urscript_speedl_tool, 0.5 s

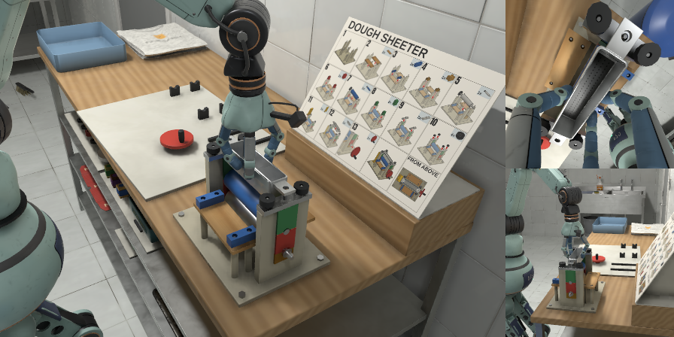R 6 459 689, 5 100 0, -84 4 -54, 39, tips 0 -36 147, 18 14 144, -18 14 144. Base. Camera 660, 1 56 83, 100 -2 0

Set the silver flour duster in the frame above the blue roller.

speedl(in_tool([0.000, 0.001, 0.023, 0.00, 0.00, 0.00]), a=5)
rq_move(212)
set_thumb([0.000, 0.000, 0.000])
set_index([-0.007, 0.005, -0.002])
set_middle([0.006, 0.006, 0.000])
set_base([0.000, 0.000, 0.000])
